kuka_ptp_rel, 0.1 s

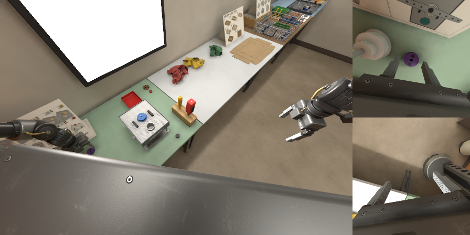R joints 115 64 -122 118 -77 5 -125, 419 -439 1127, 0 0 -100, -100 6 0, 110. L joints 67 81 -129 97 -28 -10 -25, 243 593 857, 0 0 -100, 80 -60 0, 58. Torso joints 913. Base. Camera 117 10 1593, 51 7 -86, 15 -99 0

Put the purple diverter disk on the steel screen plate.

R: PTP_REL {A1 0.04, A2 0.01, A3 0.01, A4 0.08, A5 -0.03, A6 0.00, A7 0.06}
L: PTP_REL {A1 -0.65, A2 -0.49, A3 -0.16, A4 -0.36, A5 0.81, A6 -0.01, A7 0.16}
